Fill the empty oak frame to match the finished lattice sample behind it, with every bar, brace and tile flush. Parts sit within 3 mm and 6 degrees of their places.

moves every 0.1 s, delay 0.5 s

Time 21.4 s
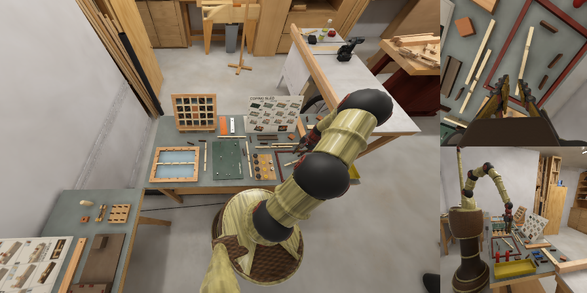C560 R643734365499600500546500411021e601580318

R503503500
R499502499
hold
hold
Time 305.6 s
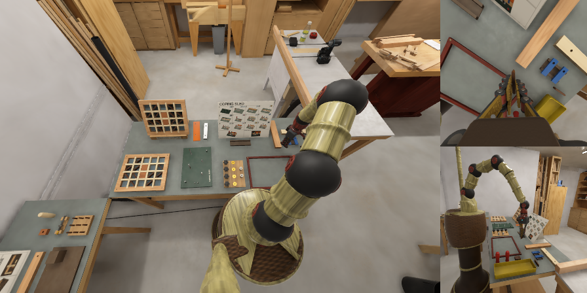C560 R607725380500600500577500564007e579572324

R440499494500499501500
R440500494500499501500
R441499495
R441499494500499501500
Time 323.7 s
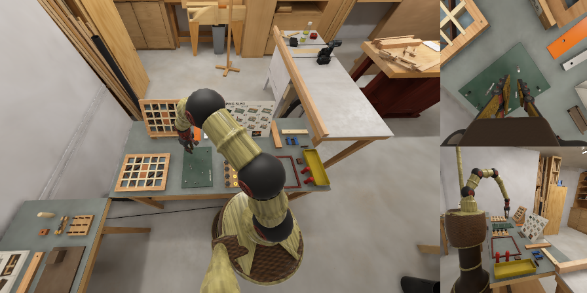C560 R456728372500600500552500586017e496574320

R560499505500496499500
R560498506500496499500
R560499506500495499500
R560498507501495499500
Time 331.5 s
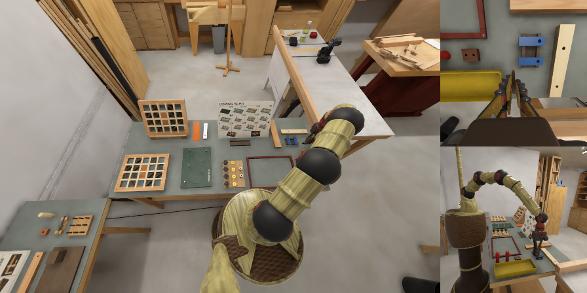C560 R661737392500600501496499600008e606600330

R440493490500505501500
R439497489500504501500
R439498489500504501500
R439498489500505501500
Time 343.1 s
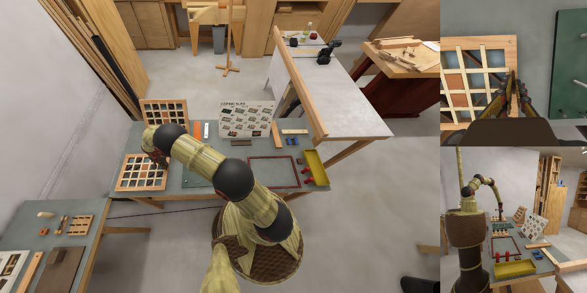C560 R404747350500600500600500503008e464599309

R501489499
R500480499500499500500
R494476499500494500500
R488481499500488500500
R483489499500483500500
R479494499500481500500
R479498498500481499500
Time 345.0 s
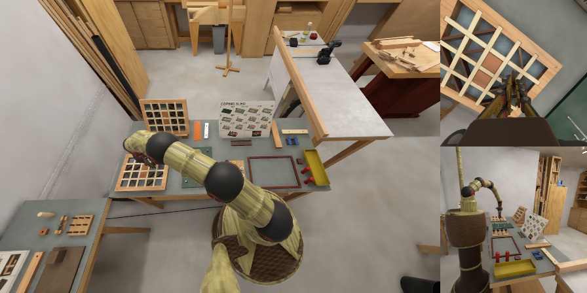C560 R382742349501600501574499567007e455610306

R502500499
hold
hold
hold
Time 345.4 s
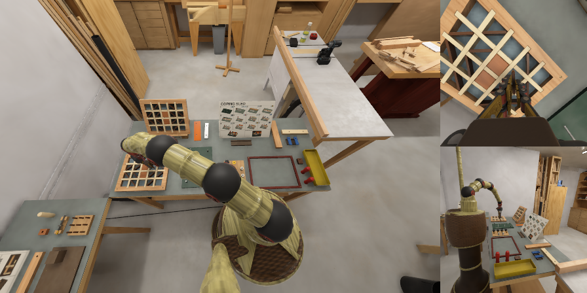C560 R379743350501600500569499573007e454612306

R502501499
R502504499
R502505499
R501504499
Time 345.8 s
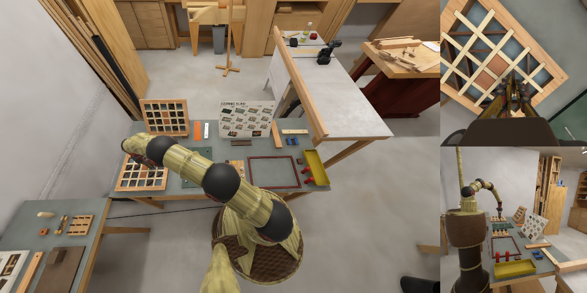C560 R379744350500600501569499572007e454612306

R501504499
R501506499
R501505499
R501504499
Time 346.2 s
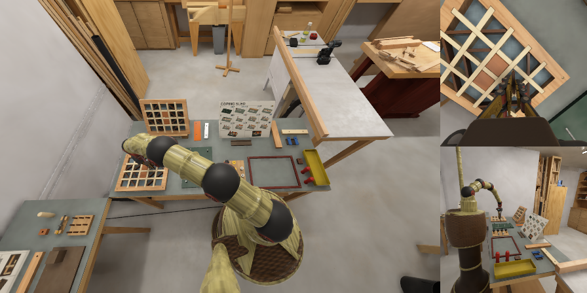C560 R380746349501600500569499572007e454614307

R501501499
hold
hold
R502498499501500500510
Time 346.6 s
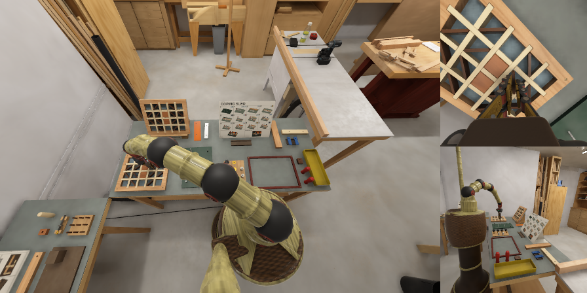C560 R379749349501600500569499572007e453616307

R502498499501500500507
hold
hold
hold
hold
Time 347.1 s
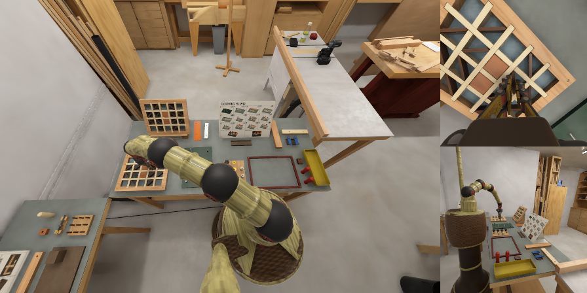C560 R379750349501600501569499572007e453616307

hold
hold
R501490498
R501481497500500500540
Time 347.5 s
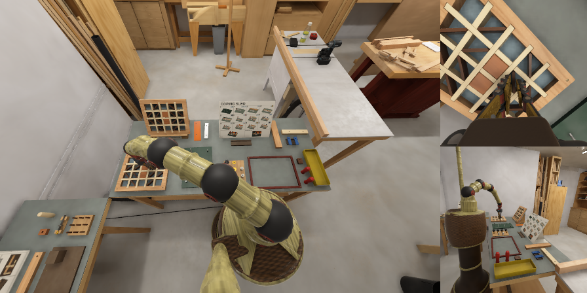C560 R379750350501600501569499572014e453616307

R499467495500500500540
R498459493500500500540
R496451490500500500540
R496448489499500500540
R495447488499500500540
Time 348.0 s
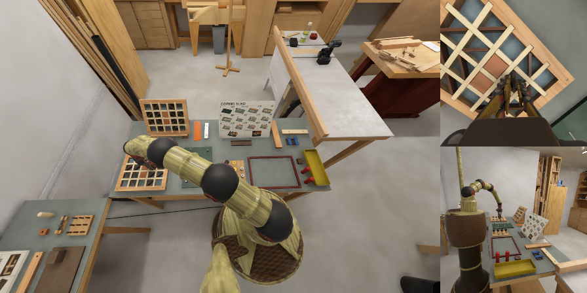C560 R379747349501600501569499572014e454614306

R495446488499500500540
R495447487500500500540
R495449488500500500540
R496456489500500500540
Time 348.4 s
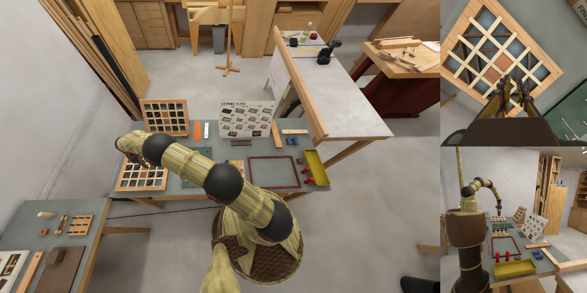C560 R378729346500600501569499573022e456601303

R497463492499500500540
R499473493499500499540
R499481495499500499540
R500492497500500500540
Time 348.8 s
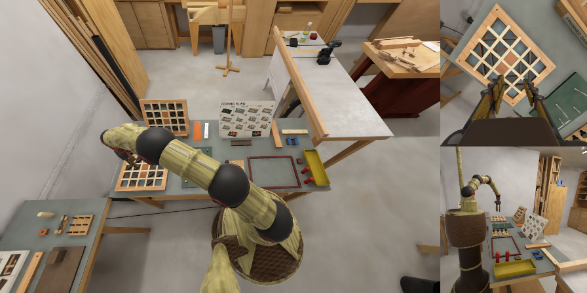C560 R375707341500600501569500573061e459589298

R501498498500500500540
R502501498
R501499499
hold
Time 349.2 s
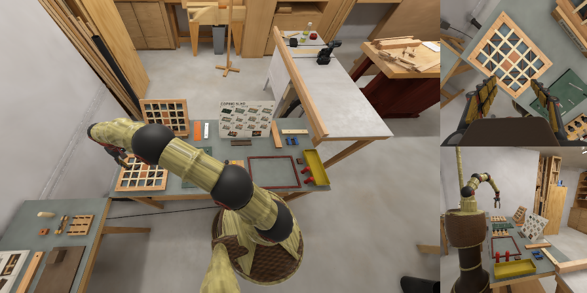C560 R373698339500600500569500573092e460583296

hold
hold
hold
hold
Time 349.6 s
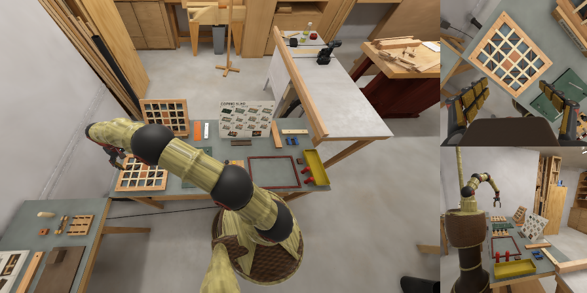C560 R373698339500600500569500573126e460584296

hold
hold
hold
hold
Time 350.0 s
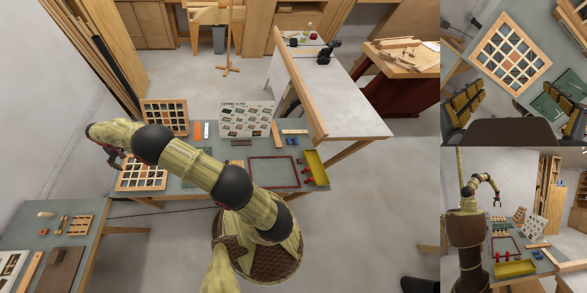C560 R373698339500600500569500573132e460584296

hold
hold
hold
hold
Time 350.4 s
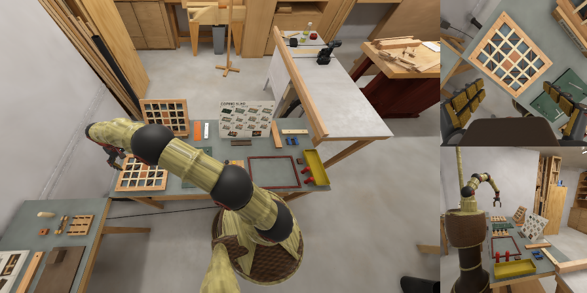C560 R373698339500600500569500573132e460584296

hold
hold
hold
hold
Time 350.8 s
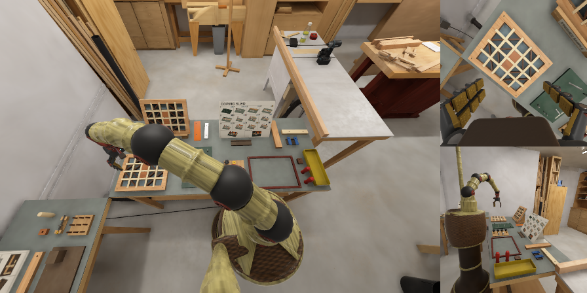C560 R373698339500600500569500573132e460584296

done
